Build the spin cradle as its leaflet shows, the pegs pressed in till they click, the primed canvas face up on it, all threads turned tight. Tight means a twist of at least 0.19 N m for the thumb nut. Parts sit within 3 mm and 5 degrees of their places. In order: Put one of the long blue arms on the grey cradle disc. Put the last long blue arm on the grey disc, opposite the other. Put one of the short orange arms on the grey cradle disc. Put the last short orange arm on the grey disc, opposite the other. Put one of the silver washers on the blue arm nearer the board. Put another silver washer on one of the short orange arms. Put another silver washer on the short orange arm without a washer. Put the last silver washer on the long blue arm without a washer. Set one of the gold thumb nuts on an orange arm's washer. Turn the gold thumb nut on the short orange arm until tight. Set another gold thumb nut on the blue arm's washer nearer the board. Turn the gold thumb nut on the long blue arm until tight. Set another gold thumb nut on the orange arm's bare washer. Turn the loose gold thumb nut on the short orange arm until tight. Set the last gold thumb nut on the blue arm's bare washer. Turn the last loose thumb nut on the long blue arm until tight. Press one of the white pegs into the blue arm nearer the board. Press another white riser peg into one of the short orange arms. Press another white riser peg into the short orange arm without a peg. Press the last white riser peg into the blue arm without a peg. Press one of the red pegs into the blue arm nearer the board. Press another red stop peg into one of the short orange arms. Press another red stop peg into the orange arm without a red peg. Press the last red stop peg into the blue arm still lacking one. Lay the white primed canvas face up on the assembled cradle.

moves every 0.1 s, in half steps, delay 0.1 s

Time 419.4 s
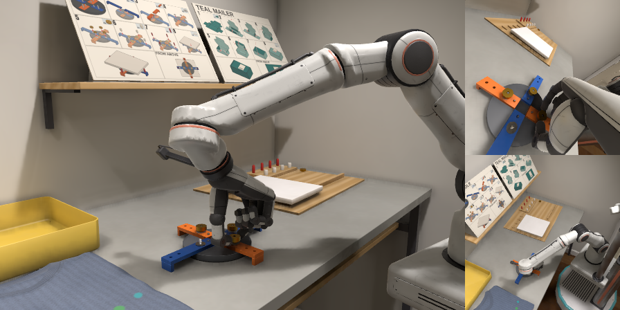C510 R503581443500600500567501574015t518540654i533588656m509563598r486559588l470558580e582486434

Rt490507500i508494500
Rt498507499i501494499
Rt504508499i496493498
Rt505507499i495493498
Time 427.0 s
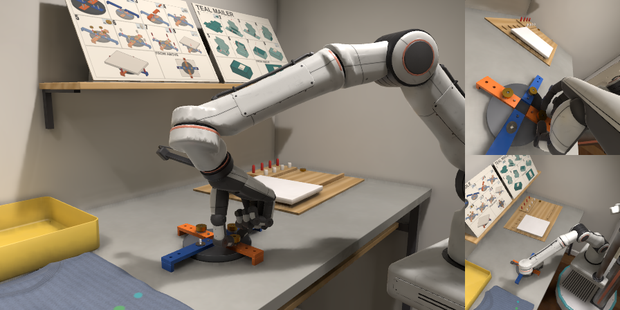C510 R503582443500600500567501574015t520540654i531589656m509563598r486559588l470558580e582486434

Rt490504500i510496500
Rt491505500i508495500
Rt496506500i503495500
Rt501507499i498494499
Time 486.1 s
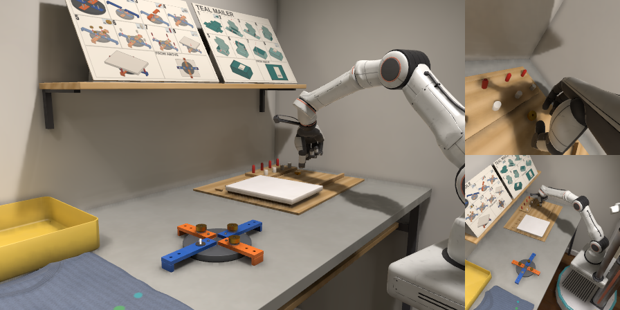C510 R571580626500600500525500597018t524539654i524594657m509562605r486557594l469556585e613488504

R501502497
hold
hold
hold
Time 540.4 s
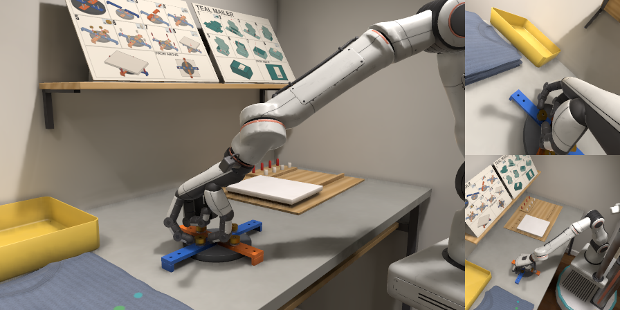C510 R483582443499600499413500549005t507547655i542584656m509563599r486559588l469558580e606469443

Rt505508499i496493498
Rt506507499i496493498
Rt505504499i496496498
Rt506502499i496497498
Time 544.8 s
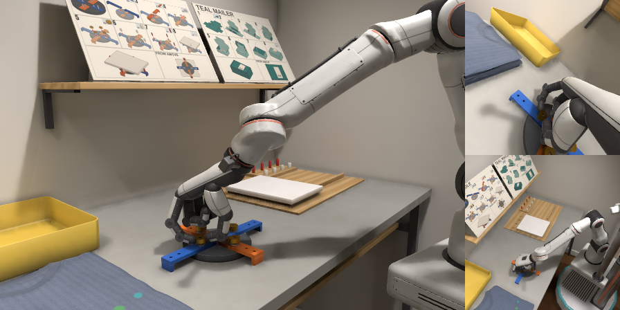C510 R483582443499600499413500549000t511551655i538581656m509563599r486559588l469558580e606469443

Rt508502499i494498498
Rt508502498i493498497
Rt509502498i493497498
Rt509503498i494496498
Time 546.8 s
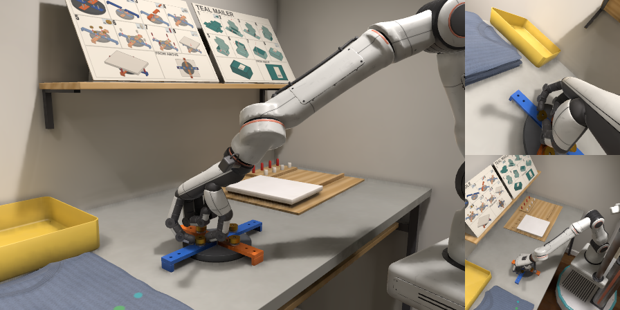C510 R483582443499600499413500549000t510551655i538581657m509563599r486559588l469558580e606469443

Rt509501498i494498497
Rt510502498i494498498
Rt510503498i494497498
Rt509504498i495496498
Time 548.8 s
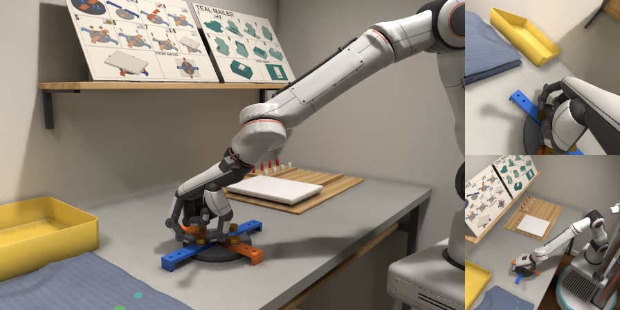C510 R483582443499600499413500549002t511550655i537582657m509563599r486559588l469558580e606469443

Rt510502498i494498497
Rt510503498i493497498
Rt510504498i494496498
Rt509505498
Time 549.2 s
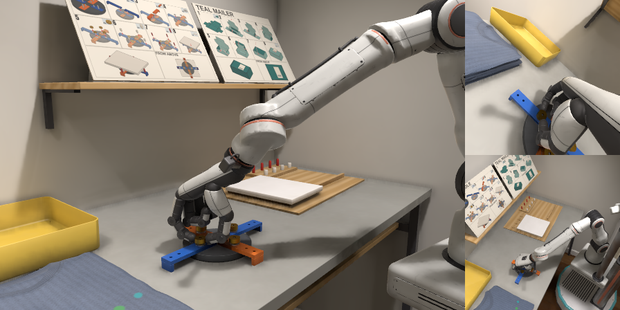C510 R483582444499600499413500549007t519546655i529585657m509563599r486559588l469558580e606469443

Rt505499500i498501500
Rt502497500i499504500
Rt501496499i499505500
Rt498497499i503503499
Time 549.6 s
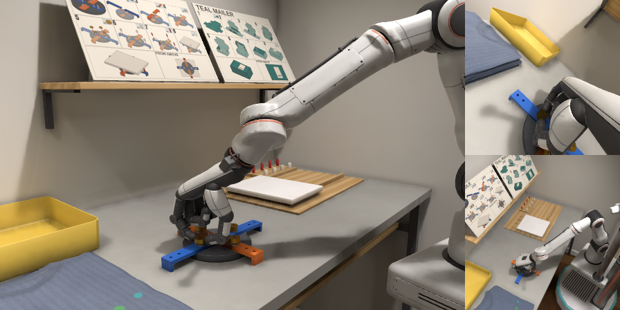C510 R483582444499600499413500549012t523543655i525588657m509563599r486559588l469558580e606469443

Rt492500500i509500500
Rt486504500i513496500
Rt486507500i513494500
Rt492507500i507494500
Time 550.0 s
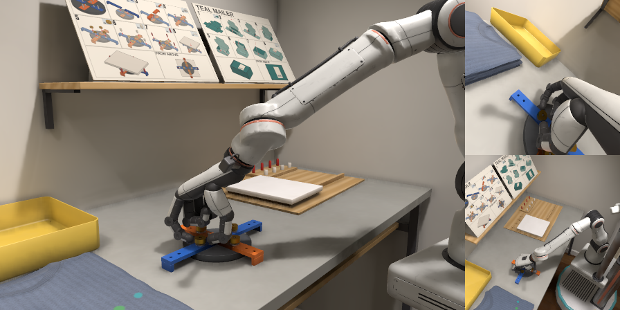C510 R483582443499600499413500549011t512544655i537588656m509563599r486559588l469558580e606469443

Rt499507499i500493499
Rt504508499i496492498
Rt505507499i495493498
Rt506504499i496495498
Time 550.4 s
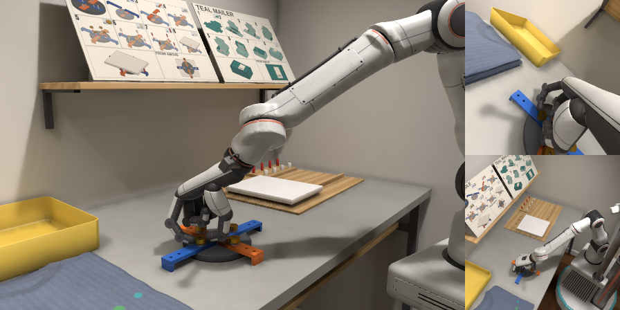C510 R483582443499600499413500549000t509551654i540581656m509563599r486559588l469558580e606469443

R503500501t506503499i496496498
Rt507502499i495497498
Rt508501498i494498497
Rt509501498i493498497
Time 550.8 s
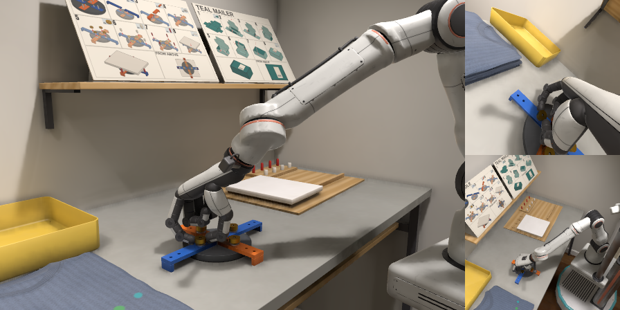C510 R483582443499600499413500549003t512549655i536583657m509563599r486559588l469558580e606469443

Rt510502498i493497497
Rt510503498i494496498
Rt508504498i495495498
Rt506505498i497495498
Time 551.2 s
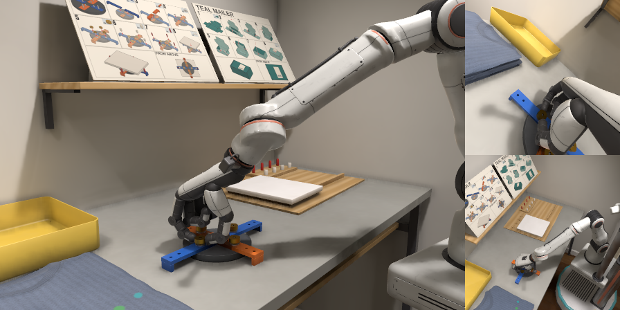C510 R483582444499600499413500549008t521546655i528586656m509563599r486559588l469558580e606469443

Rt503498500i499502500
Rt502495500i500505500
Rt499496500i501505500
Rt494498500i506502500
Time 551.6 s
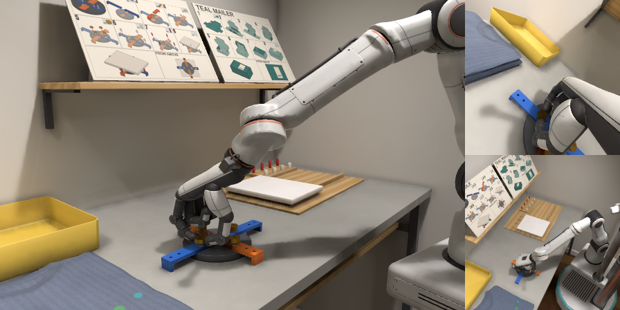C510 R483582443499600499413500549014t524541655i526590656m509563599r486559588l469558580e606469443

Rt487503500i512497500
Rt485506500i514494500
Rt489508500i509493500
Rt497507499i503494499
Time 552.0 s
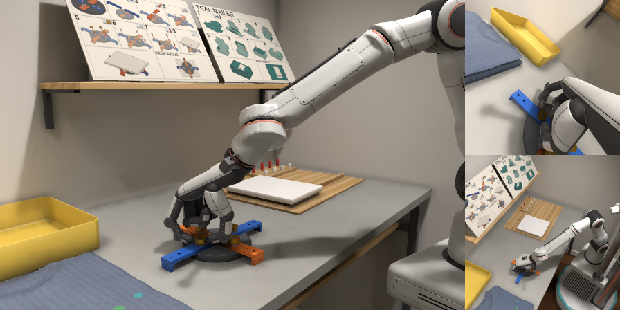C510 R483582443499600499413500549006t508547655i541585656m509563599r486559588l469558580e606469443

Rt502507499i497493499
Rt505507499i495493498
Rt506504500
Ri496496498
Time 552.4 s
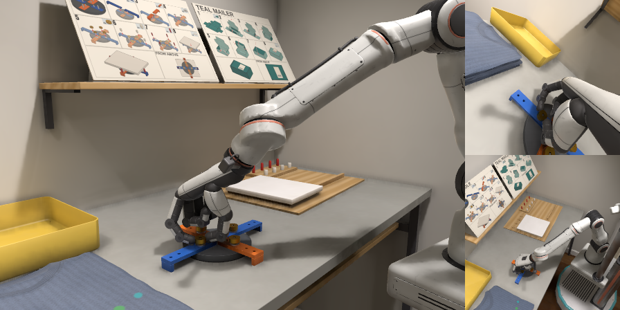C510 R483582443499600499413500549000t509552654i539581656m509563599r486559588l469558580e606469443

Rt506502499i495497498
Rt507501499i494497498
Rt509501498i494497497
Rt509502498i494497497
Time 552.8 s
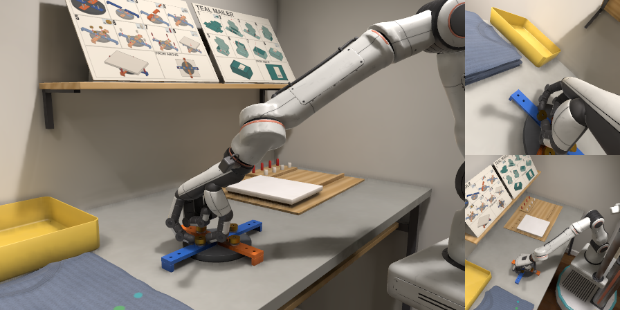C510 R483582443499600499413500549003t513549655i535583657m509563599r486559588l469558580e606469443

Rt509503497i494497497
Rt509504498i495496498
Ri496496498
Rt504499500i498501500
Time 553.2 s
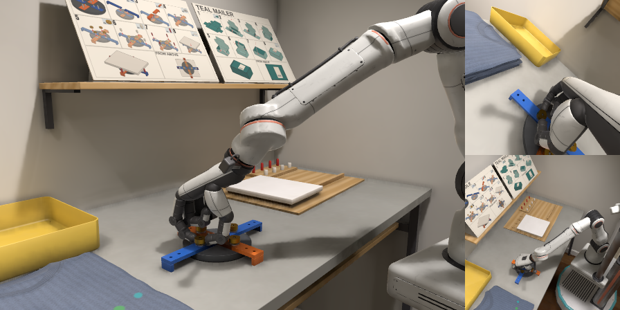C510 R484582444499600499413500549008t522545655i526586656m509563599r486559588l469558580e606469443

Rt502496500i499504500
Rt501495500i500505500
Rt497497500i504503500
Rt490501500i510500500
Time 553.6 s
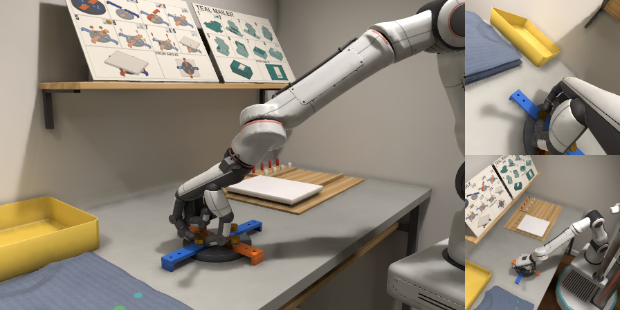C510 R483582443499600499413500549014t524541655i526590656m509563599r486559588l469558580e606469443

Rt485505500i514495500
Rt486507500i511493500
Rt493507499i505493499
Rt500507499i499493499
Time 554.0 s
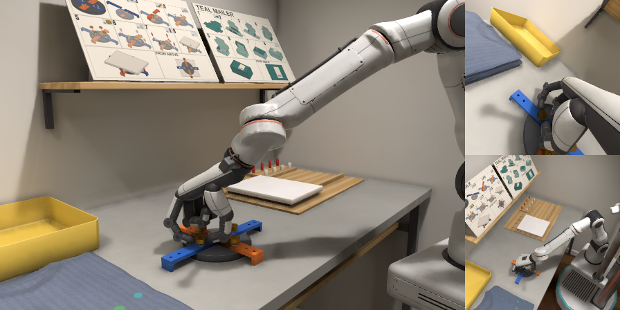C510 R483582443499600499413500549005t507548655i541583656m509563599r486559588l469558580e606469443

Rt505508499i496493498
Rt507506499i496494498
Rt506504499i496496498
Rt505502499
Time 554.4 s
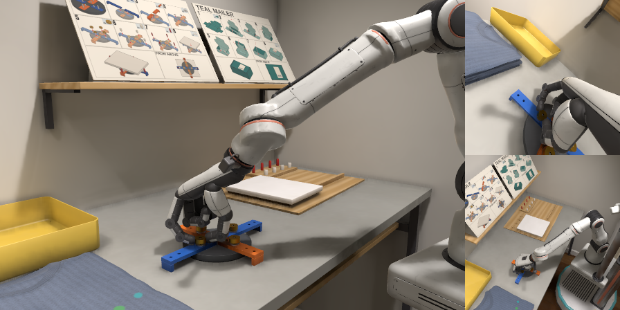C510 R483582443499600499413500549000t510552654i539580656m509563599r486559588l469558580e606469443

Rt507501499i495497498
Rt508501499i494498498
Rt509501498i493498497
Rt509502498i493498497
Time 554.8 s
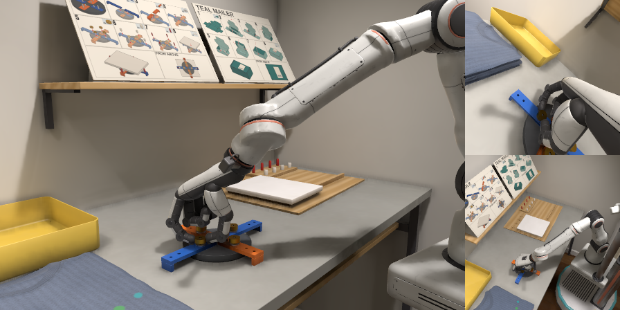C510 R483582443499600499413500549005t515548655i533584657m509563599r486559588l469558580e606469443

Rt509504498i494497498
Rt508505498i495496498
Rt505499500i497501500
Rt503498500i498503500
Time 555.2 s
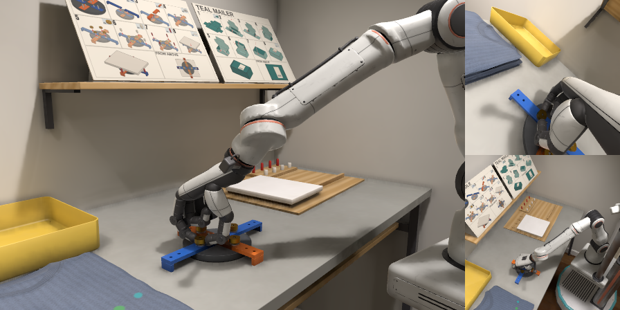C510 R484582444499600499413500549009t522544655i525586656m509563599r486559588l469558580e606469443

Rt502496500i500505500
Rt499497500i502504500
Rt493499500i508501500
Rt487503500i513497500
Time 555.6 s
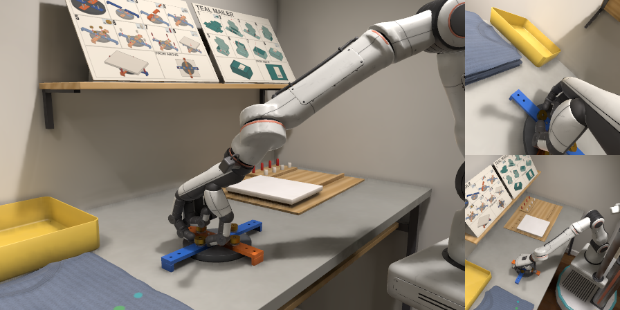C510 R483582443499600499413500549015t523541655i527591657m509563599r486559588l469558580e606469443

Rt485507500i513493500
Rt491507499i508493499
Rt498507499i502493499
Rt504507499i497493499
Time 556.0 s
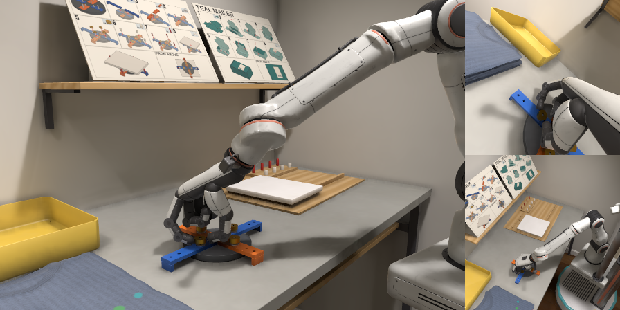C510 R483582443499600499413500549003t507549654i541582656m509563599r486559588l469558580e606469443

Rt505508499i495493498
Rt506505499i496495498
Rt505503499i496496498
Rt506502499i495497498
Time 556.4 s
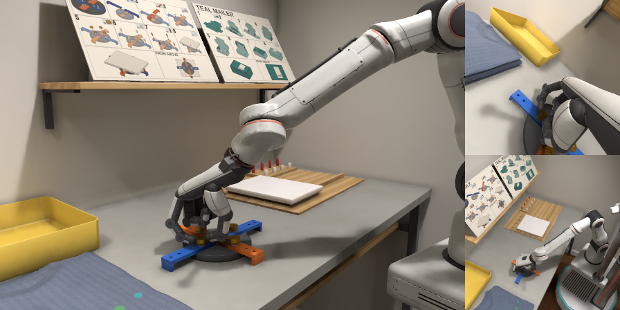C510 R483582443499600499413500549000t510552655i539581656m509563599r486559588l469558580e606469443

Rt507501499i494498498
Rt509501498i493498497
Rt510502498i493498497
Rt510503498i494497498
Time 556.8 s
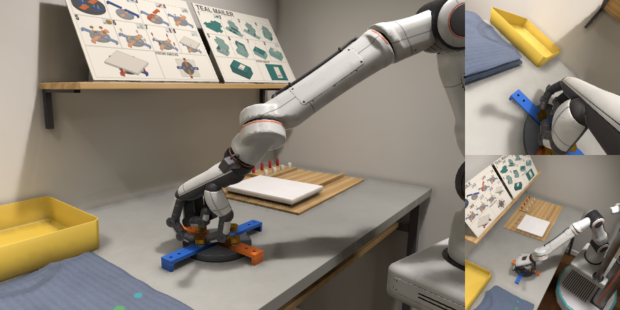C510 R483582443499600499413500549005t514548655i532584657m509563599r486559588l469558580e606469443

Rt510504498i496496498
Ri497496498
Rt505498500i498502500
Rt503496500i499505500
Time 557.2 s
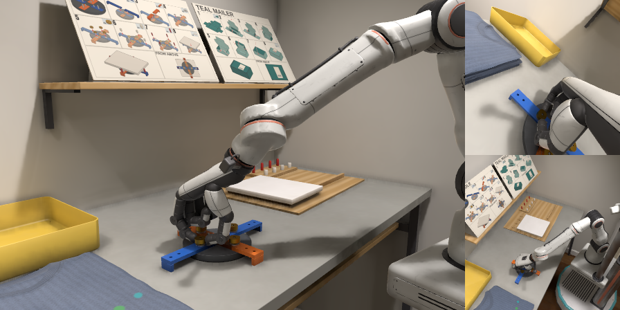C510 R484582444499600499413500549009t521545655i525586656m509563599r486559588l469558580e606469443

Rt502495500i500505500
Rt496498500i505503500
Rt489502500i511499500
Rt485506500i514494500
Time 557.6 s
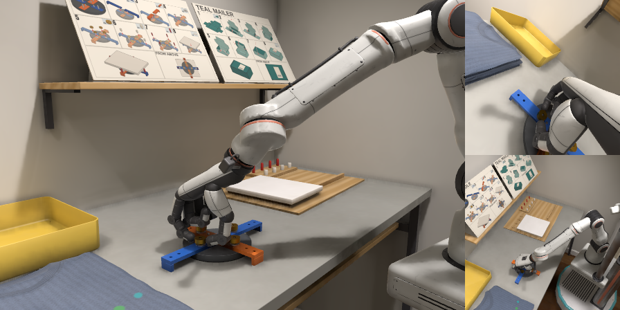C510 R483582443499600499413500549014t518541655i531590657m509563599r486559588l469558580e606469443

Rt487507500i510493500
Rt495507499i504493499
Rt502507499i499493499
Rt506508498i496493498
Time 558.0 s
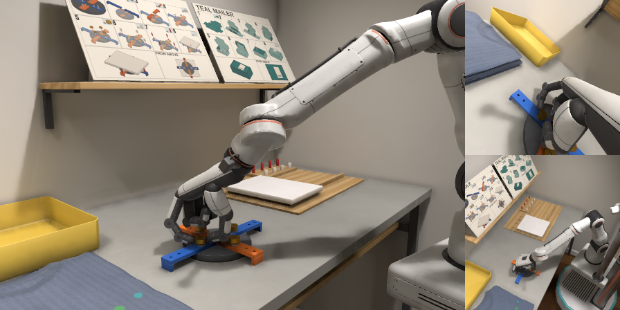C510 R483582443499600499413500549000t508550654i541581656m509563599r486559588l469558580e606469443

Rt506505499i496495498
hold
Rt504503499
Rt504503499i496496498
Rt505502499
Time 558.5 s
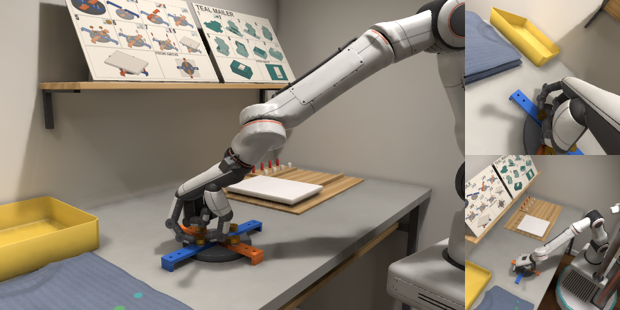C510 R483582443499600499413500549000t510552654i539581656m509563599r486559588l469558580e606469443

Ri496497498
Rt506502499
Ri497497498
hold
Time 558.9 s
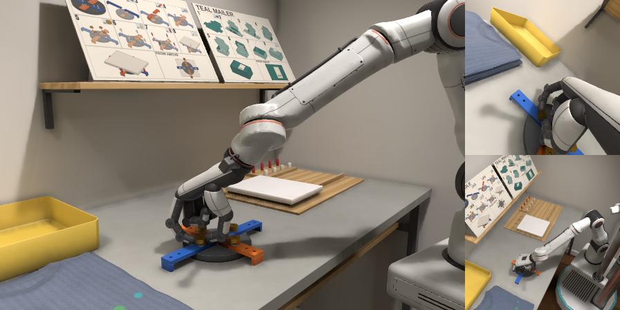C510 R483582443499600499413500549001t511551654i536582657m509563599r486559588l469558580e606469443

Rt502498500i500501500
Rt500496500i502503500
Rt498495500i502504499
Ri502502499
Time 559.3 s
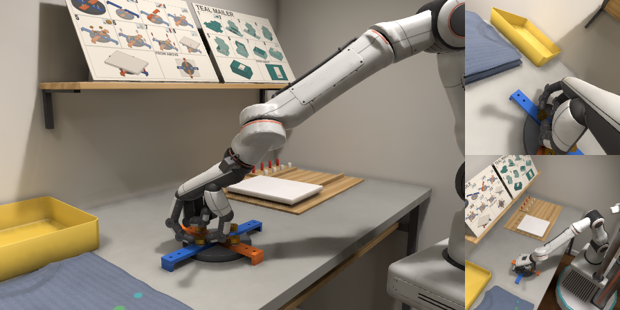C510 R483582443499600499413500549005t512548654i537584657m509563599r486559588l469558580e606469443

Rt497500500i503500500
Rt496502500i504498500
Rt496503500i503498500
Rt498504500i501497500
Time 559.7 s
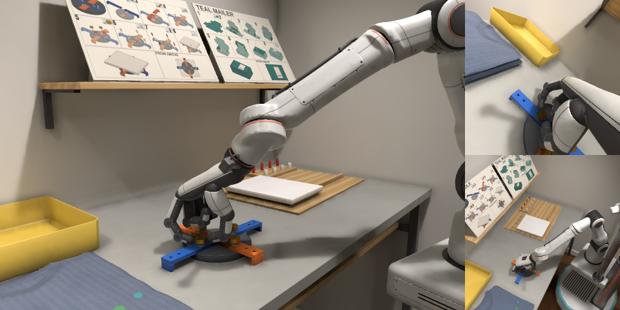C510 R483582443499600499413500549007t508546654i540585656m509563599r486559588l469558580e606469443

Rt502505500i498495500
Rt505507499i496493499
Rt506507499i495493498
Rt506505499i496495498
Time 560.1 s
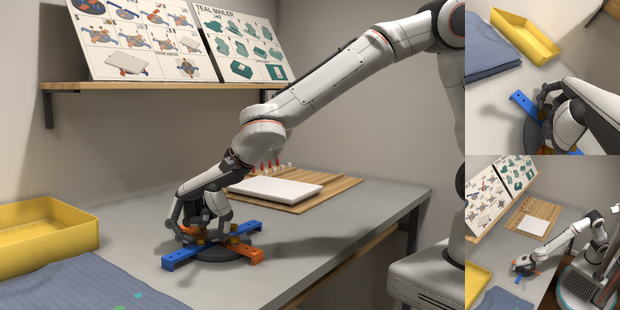C510 R483582443499600499413500549000t508551655i540581656m509563599r486559588l469558580e606469443

R502500499
Rt505504499
R503500501500500500500i497496498
hold
hold
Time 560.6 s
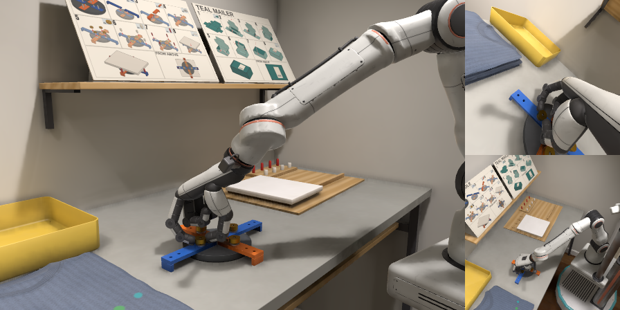C510 R483582443500600500413500549000t510552655i538581657m509563599r486559588l469558580e606469442

Rt505503499
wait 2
Rt502502499i498497498
Rt499498500i501501499
Rt497496500i503503499
Rt499495500i501504499
Rt504493500i496506500
Rt510493500i490506500
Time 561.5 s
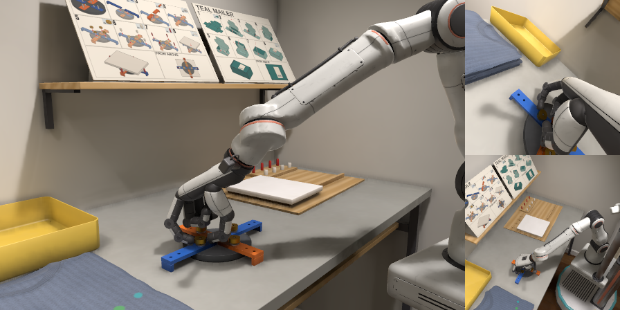C510 R484582443500600500413500549008t510546654i538586656m509563599r486559588l469558580e606469443

Rt514494500i488505500
Rt499501500i501500500
Rt501501500i499501500m500499503r500499502l500500501
Rt505500500i496502500m500499506r500498505l501498504
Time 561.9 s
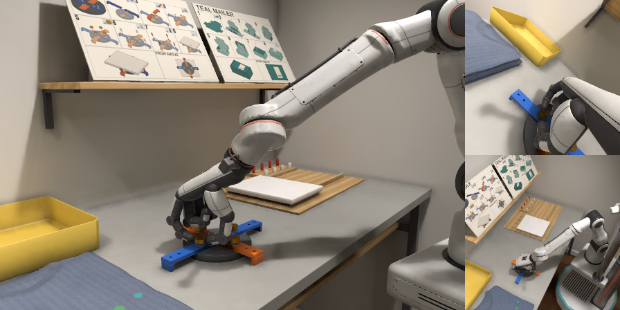C510 R484582443500600499413500549013t517542655i532590656m509563599r486559588l469558580e606469442

Rl501498504
Rt504498500m500500503r500500503l501498503
R500496500i498501500
hold
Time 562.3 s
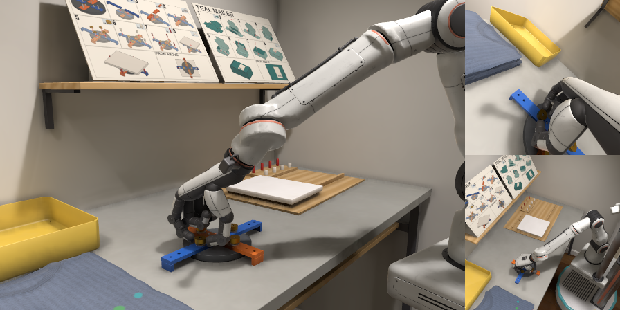C510 R483582443500600499413500549016t524540655i526593656m509562605r486557594l470555584e606469443

R502496499
R502498499502500499500
Rt500506500i500496500
hold
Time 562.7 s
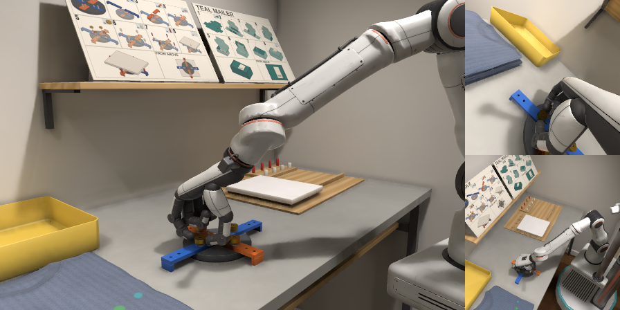C510 R483582443500600500413500549015t524541655i525592656m509562605r486557594l470555584e606469442

Ri500495500
Rt500498500i500495501
Ri500495500
Ri500495500
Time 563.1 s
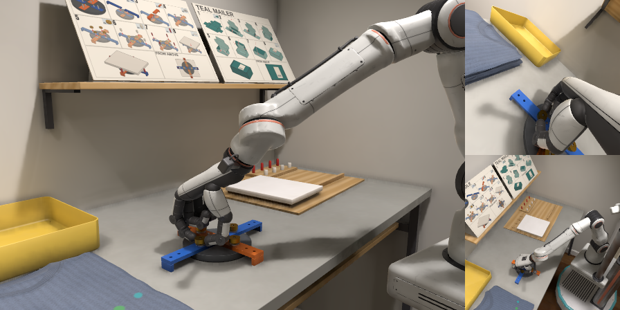C510 R483582443500600500413500549011t524542655i525587657m509562605r486557594l470555584e606469442

R503498501t501509497i501492496m500500498r500500498l500501499
Rt502518492i503484491m500500495r500500496l501501497
Rt503524489i505479487r500500496l501501496
Rt503523489i505478487m500500495r500500496l501501496
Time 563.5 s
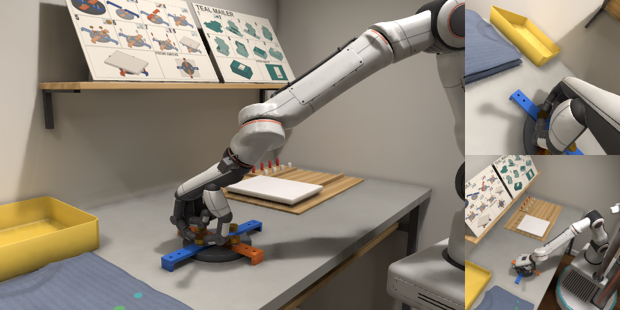C510 R483582443500600500413500549007t525545654i526585656m509562602r486557591l470556582e606469442

Rt503523490m500500496r500500496l501501496
Rt506521490i496480488m500500496r500500496l501501497
Rm500500496r500501496l500501497
Rt505518491i503482490m500500496r500501496l500501497
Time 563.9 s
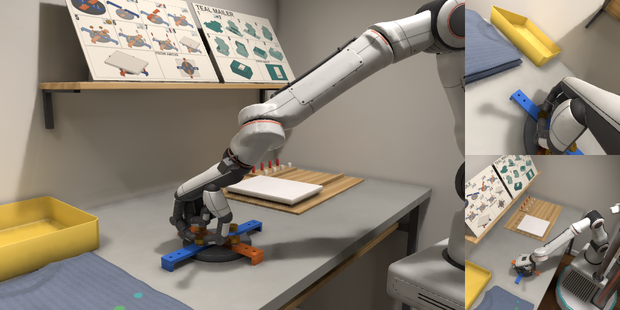C510 R484582443500600500413500549005t522547653i531584656m509562595r486558585l470557577e606469442

Rt505516493i497484491m500500496r499501496l500501497
R500496500500504500500t506517492i498483490m500500496r499501496l500501497
R503498501500514500500t506518492m500501497l500501497
R503498501498522501500t505521490i504481489m500502498r500502498l500501498
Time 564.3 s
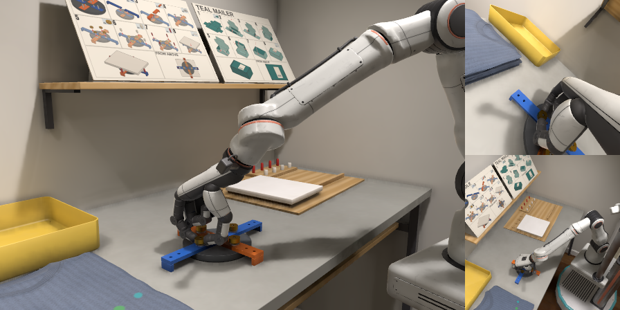C510 R483582443500600500414500551006t524546654i525584656m509562591r486559581l469559573e605469442

R503500501500524500500m500502498
R504500498500524500500t504517493i503485492m500502498r500502498l500501499
R504500498500526500500t504512495i502489494m500501497l500501498
R503500501502524499500t504510496i501490495m500500499r499502498l500500499
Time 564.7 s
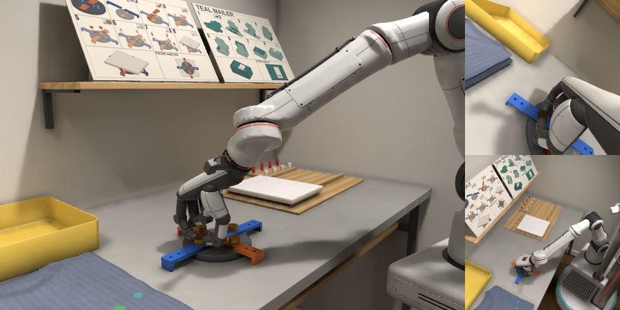C510 R484582443500600499425500566008t524546653i526584656m509565588r486560579l469560571e603470441

R502500499502524499500r499501500
R502500499500524500500m500500501l501499501
R504500500500524500500t504514495i502488494m500500501
R504500500502524499500t504517493i503486492
